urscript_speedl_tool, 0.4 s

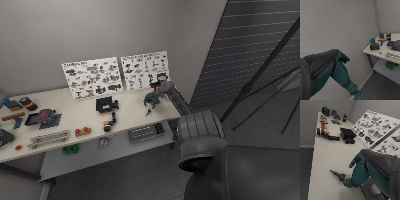R -5 670 578, -10 97 -21, -92 -1 40, 27, tips 15 18 125, 15 75 126, 6 44 74, -10 40 66. L -476 295 -128, -12 98 16, 98 14 -12, 96, tips 15 12 123, 21 -106 124, 4 -106 125, -13 -107 122. Base. Head -86 46. Camera 1571, 0 72 69, 100 0 0

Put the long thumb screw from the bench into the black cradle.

speedl(in_tool([0.002, 0.001, 0.003, 0.02, 0.06, 0.01]), a=5) # right
rq_move(185) # right
set_thumb([0.000, 0.000, 0.000]) # right
set_index([0.000, 0.000, 0.000]) # right
set_middle([0.000, 0.000, 0.000]) # right
set_ring([0.000, 0.000, 0.000]) # right
speedl(in_tool([0.000, 0.000, 0.000, 0.00, 0.00, 0.00]), a=5) # left
rq_move(0) # left
set_thumb([0.000, 0.000, 0.000]) # left
set_index([0.000, 0.000, 0.000]) # left
set_middle([0.000, 0.000, 0.000]) # left
set_ring([0.000, 0.000, 0.000]) # left
set_base([0.000, 0.000, 0.000])
set_head([0.00, 0.00])
